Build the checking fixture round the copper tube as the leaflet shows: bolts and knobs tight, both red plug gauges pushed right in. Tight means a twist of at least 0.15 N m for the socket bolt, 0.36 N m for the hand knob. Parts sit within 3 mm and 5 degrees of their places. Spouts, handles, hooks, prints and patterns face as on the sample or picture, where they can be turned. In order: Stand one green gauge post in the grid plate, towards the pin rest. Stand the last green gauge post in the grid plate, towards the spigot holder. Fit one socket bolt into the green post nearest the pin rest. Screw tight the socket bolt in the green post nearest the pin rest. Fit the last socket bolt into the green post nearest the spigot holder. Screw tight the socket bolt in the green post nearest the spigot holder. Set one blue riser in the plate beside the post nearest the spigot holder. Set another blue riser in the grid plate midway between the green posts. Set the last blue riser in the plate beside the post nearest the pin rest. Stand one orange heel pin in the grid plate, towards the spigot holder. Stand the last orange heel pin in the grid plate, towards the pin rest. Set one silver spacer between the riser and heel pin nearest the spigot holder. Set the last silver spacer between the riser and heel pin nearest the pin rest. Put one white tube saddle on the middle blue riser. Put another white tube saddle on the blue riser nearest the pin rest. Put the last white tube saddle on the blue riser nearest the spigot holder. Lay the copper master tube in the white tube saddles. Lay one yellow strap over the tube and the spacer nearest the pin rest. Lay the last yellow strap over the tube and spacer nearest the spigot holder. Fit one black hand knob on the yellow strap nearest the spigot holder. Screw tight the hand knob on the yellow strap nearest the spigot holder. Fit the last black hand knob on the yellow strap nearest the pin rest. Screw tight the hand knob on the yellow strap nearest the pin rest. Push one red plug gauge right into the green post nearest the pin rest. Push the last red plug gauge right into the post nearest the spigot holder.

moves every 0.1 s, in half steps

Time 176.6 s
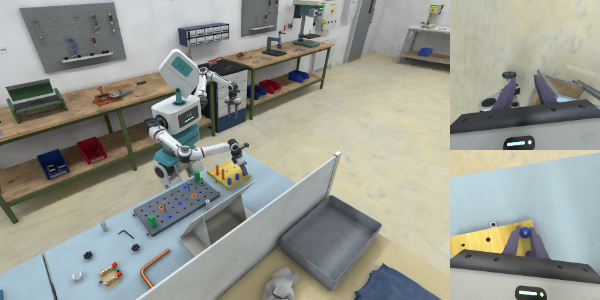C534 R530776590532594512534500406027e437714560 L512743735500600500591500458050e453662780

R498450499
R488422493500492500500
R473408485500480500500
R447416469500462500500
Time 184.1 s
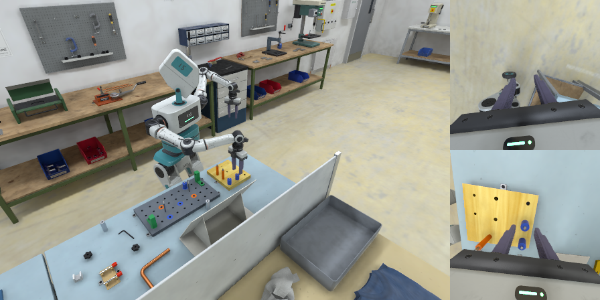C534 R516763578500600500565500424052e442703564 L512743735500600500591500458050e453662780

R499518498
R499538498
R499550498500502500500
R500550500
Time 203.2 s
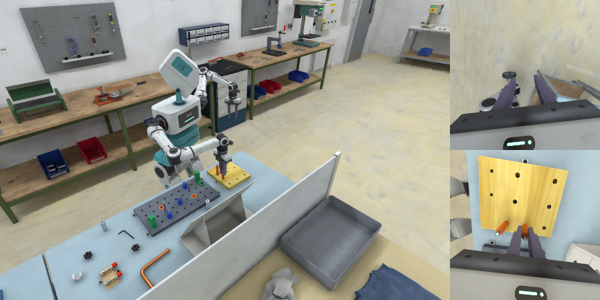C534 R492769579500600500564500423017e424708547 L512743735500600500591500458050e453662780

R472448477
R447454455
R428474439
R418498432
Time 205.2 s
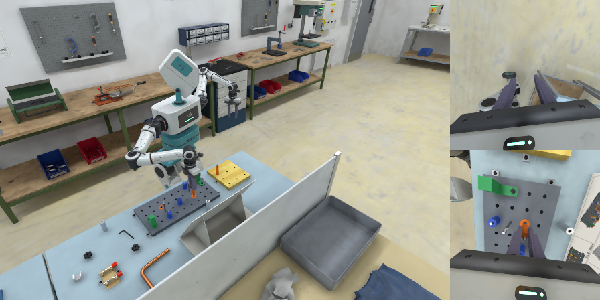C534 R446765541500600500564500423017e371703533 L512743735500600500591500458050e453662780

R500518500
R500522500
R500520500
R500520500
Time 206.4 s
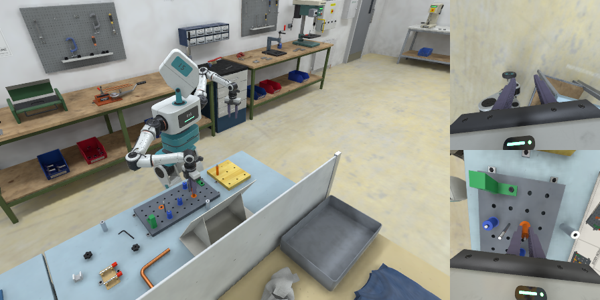C534 R446771541500600500564500423025e371705534 L512743735500600500591500458050e453662780

hold
hold
hold
hold
R500474500
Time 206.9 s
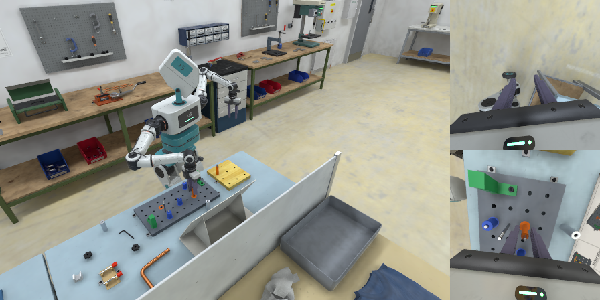C534 R446771541500600501564500423032e371705534 L512743735500600500591500458050e453662780

R501448504
R513430517
R528428538500500500510e540478495
R548450565
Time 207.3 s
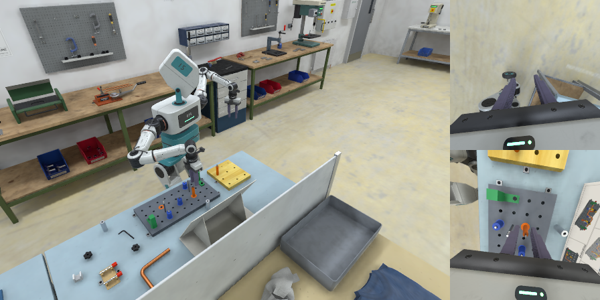C534 R450757546501600500564499423032e375702533 L512743735500600500591500458050e453662780

R563480588
R572492598
R572494600
R572494600
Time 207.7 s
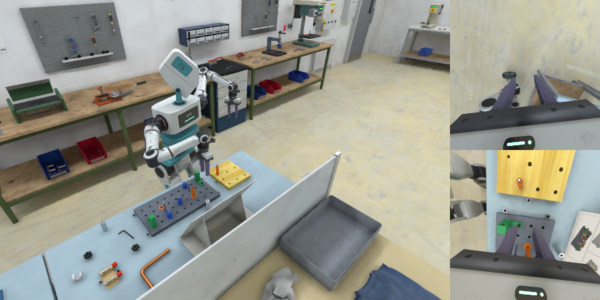C534 R466755568500600500564500423042e396702534 L512743735500600500591500458050e453662780

R572494598500500500500
R568494593e601488540
R560496585e584470538
R542496561e559472531
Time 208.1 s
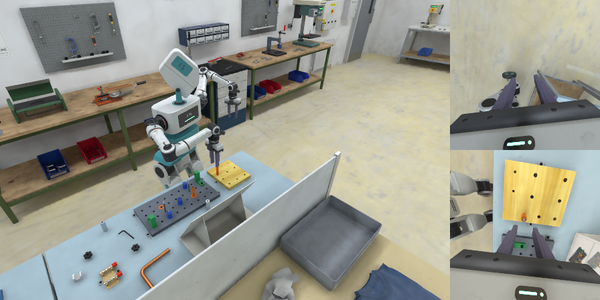C534 R479754588499600500564500423042e419699543 L512743735500600500591500458050e453662780

R527498536e535488521
R513500517
hold
hold
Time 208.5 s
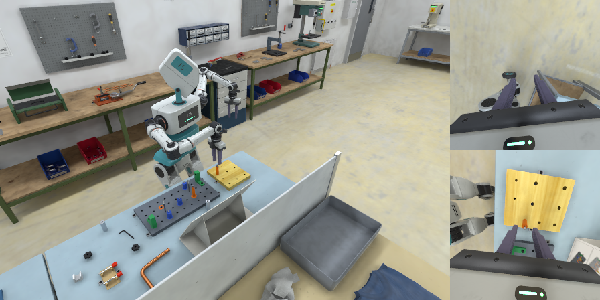C534 R482753591500600500564500423042e423698545 L512743735500600500591500458050e453662780

hold
hold
R500514500
R500530500
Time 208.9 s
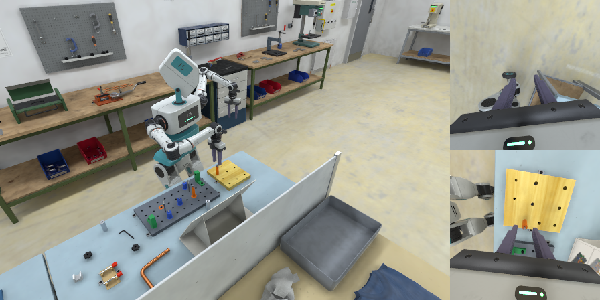C534 R482755591500600500564500423042e423698545 L512743735500600500591500458050e453662780

R498542499
R500544500
R500546500
R500544500
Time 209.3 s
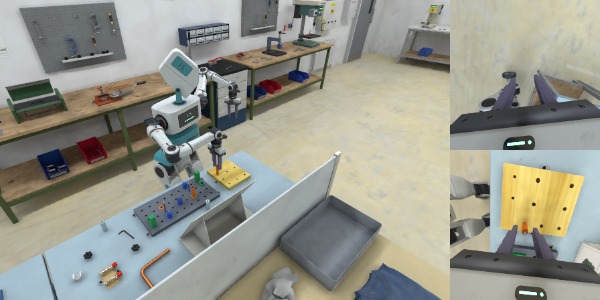C534 R482765591500600500564500423042e422703545 L512743735500600500591500458050e453662780

R500536500
R500526500500500500460
R500514500500498500460
R500504500500498500460
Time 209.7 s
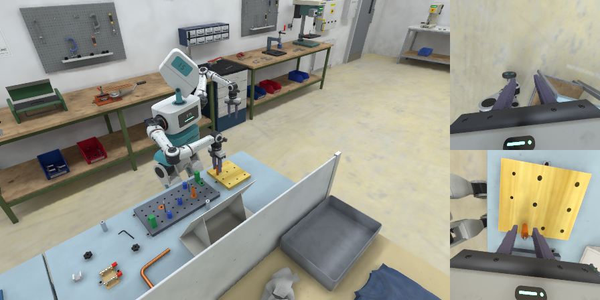C534 R482770591500600500565500424032e422706545 L512743735500600500591500458050e453662780

R500500500500500500500
R500500500500500500479
hold
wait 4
R499474498
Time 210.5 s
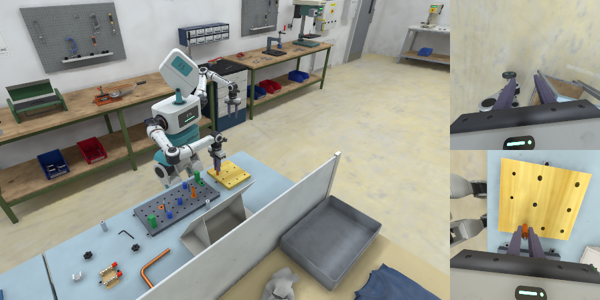C534 R482770591500600500565500424017e422706545 L512743735500600500591500458050e453662780

R496452487500502500500
R487452448500504500500
R475466407500506500500
R471476386500508500500
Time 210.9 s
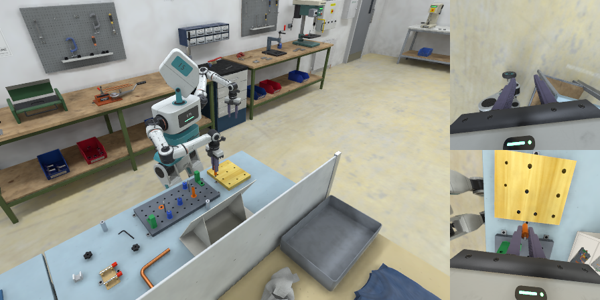C534 R478760577500600500562500422017e415701541 L512743735500600500591500458050e453662780

R468482380500508500500
R466484381500506500500
R462484382498506501500
R449484388498508501500
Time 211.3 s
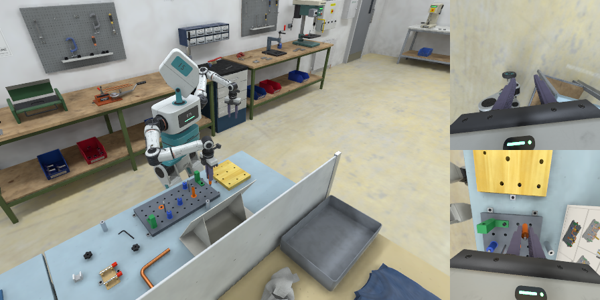C534 R470757550500600501558500418017e399699535 L512743735500600500591500458050e453662780

R437484395498510501500
R422482408500508500500
R408482420501508502500
R396484436499508502500
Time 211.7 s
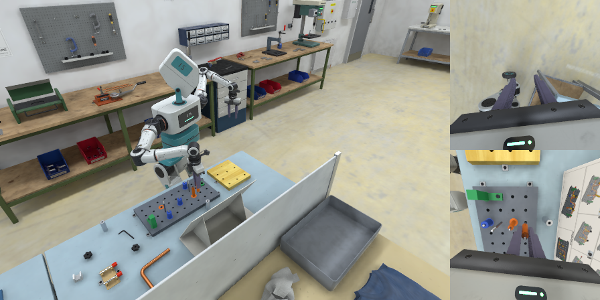C534 R452753531500600501552500415017e380698533 L512743735500600500591500458050e453662780

R388484449498508501500
R383486461500508500500
R379488470501508502500
R378494475501506502500
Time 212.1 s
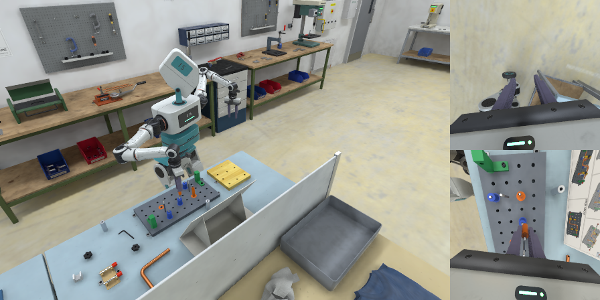C534 R429750523501600500548500412017e356696537 L512743735500600500591500458050e453662780

R381504478501506502500
R386526479501506502500
R397548482501506502500e418494549
R432560486e447500534
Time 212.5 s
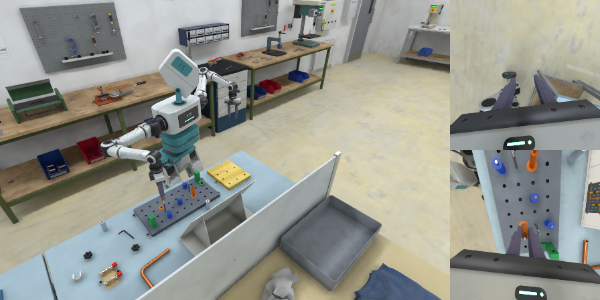C534 R402758518500600500543500410017e335694547 L512743735500600500591500458050e453662780

R467560493500502500500
R489538497
hold
hold
R500498500
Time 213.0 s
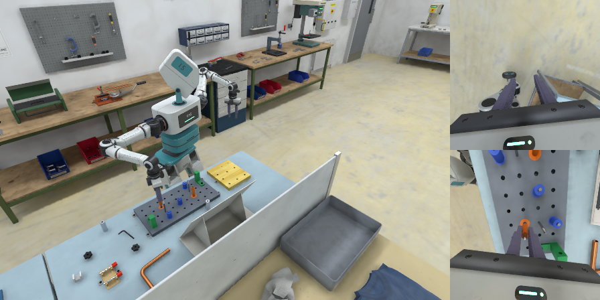C534 R400764518500600500543500410017e332694550 L512743735500600500591500458050e453662780

hold
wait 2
R500510500
R500518500
R500522500
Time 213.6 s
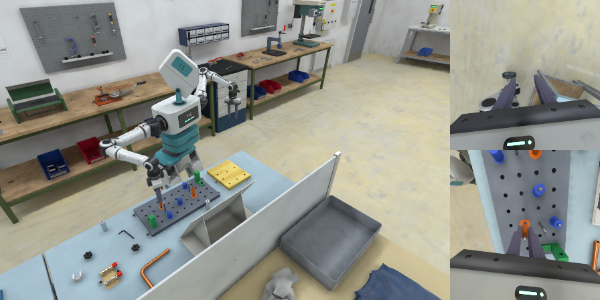C534 R400766518500600500543500410017e332694550 L512743735500600500591500458050e453662780

R500522500
R500522500
R500520500
R500512500
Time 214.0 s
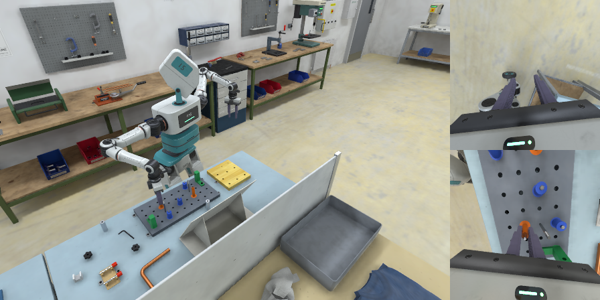C534 R400771518500600500543500410017e332694549 L512743735500600500591500458050e453662780

hold
hold
R500500500
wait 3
R500500500500500500515
hold
hold
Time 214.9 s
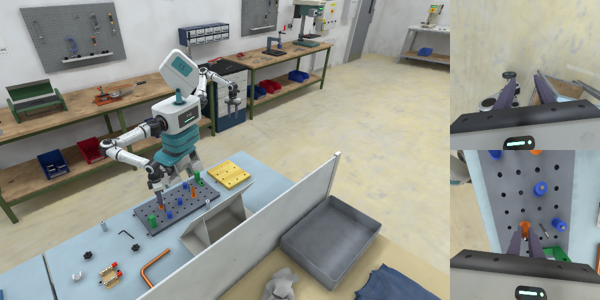C534 R400771518500600500543500410017e332694549 L512743735500600500591500458050e453662780

hold
hold
hold
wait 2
R500478500
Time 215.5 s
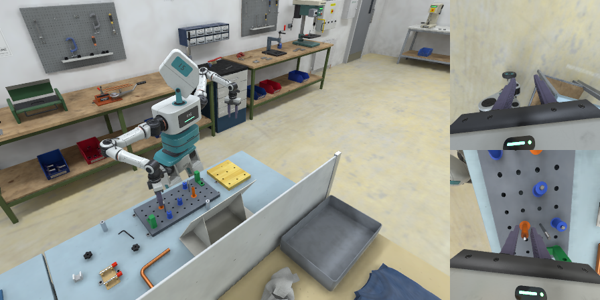C534 R400771518500600501543500410032e332694549 L512743735500600500591500458050e453662780

R502454499
R515428500
R532418501500496500516
R568446499500492500500
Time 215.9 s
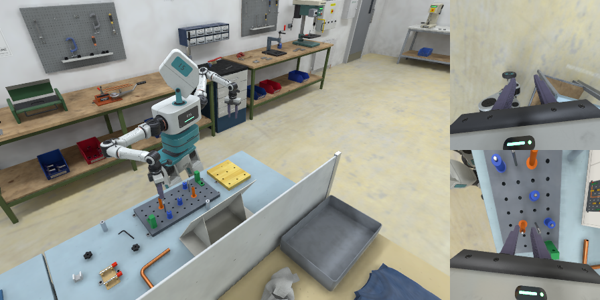C534 R405755518501600500545500411032e334694548 L512743735500600500591500458050e453662780

R601484498500490500500
R618508497501488502500
R618518497500488500500
R616520498498488501500e606510463
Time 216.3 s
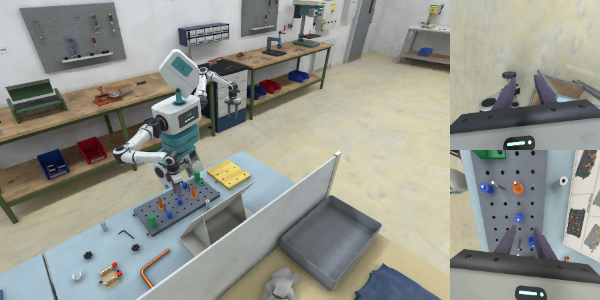C534 R430757517500600501552501415048e355698537 L512743735500600500591500458050e453662780

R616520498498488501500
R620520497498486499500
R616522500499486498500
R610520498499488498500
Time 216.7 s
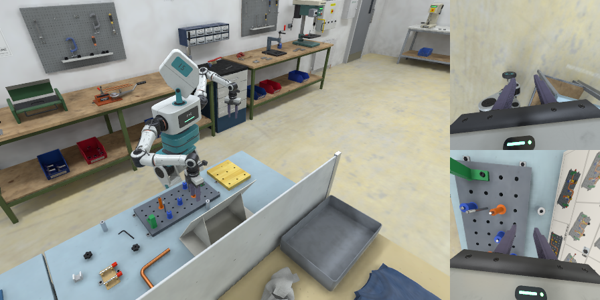C534 R452761517499600500560501420048e380700533 L512743735500600500591500458050e453662780

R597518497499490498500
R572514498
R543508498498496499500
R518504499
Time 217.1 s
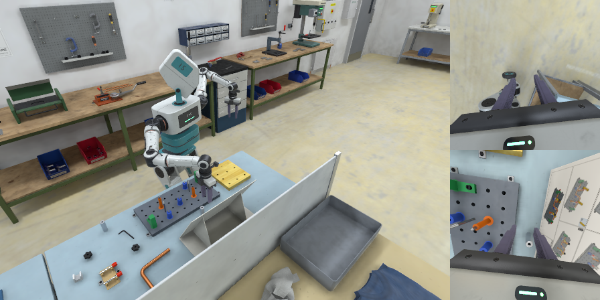C534 R469764517499600500564501423048e396701534 L512743735500600500591500458050e453662780

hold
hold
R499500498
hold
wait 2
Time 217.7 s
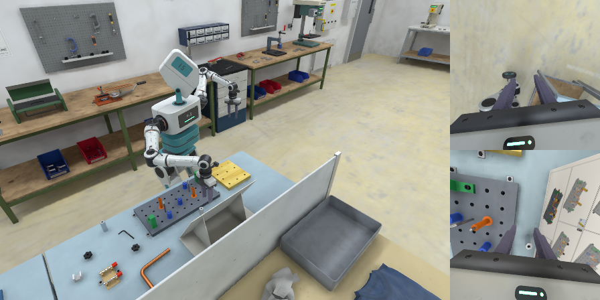C534 R469764517500600500564500423048e397701534 L512743735500600500591500458050e453662780

R491500484
R479500464
R470500448
R466500441501500498500
